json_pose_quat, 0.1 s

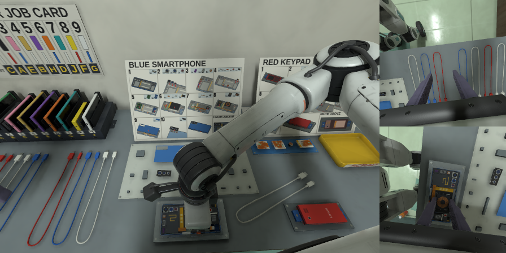R 282 -71 30, 0 -1 -100, 98 -21 0, 37. L 397 365 165, 0 0 -100, 20 98 0, 60. Base. Camera 147 -21 530, 66 -18 -73, -26 -97 0
{"right": {"position": [0.282, -0.071, 0.030], "rotation": [0.004, 0.778, 0.628, -0.002], "gripper": 0.037}, "left": {"position": [0.397, 0.365, 0.165], "rotation": [0.001, -0.099, -0.995, 0.001], "gripper": 0.060}, "base": [0.000, 0.000, 0.000]}

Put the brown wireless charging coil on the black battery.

{"right": {"position": [0.282, -0.071, 0.029], "gripper": 0.035}, "left": {"position": [0.397, 0.364, 0.165]}}
